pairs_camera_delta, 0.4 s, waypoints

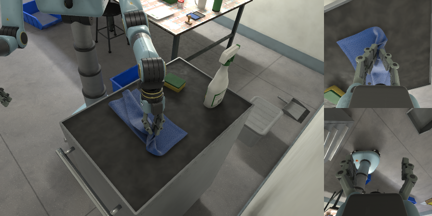R -699 -23 927, -7 67 74, -100 -6 -4, 104. L -32 77 770, -2 80 60, -92 22 -33, 5. Camera 1665, 7 -67 -74

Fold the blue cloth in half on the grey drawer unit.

R: position x=+0 y=+0 z=+0 | L: position x=+60 y=-8 z=+27 rotation rx=+1.8 ry=-13.1 rz=-9.8 grip=-5
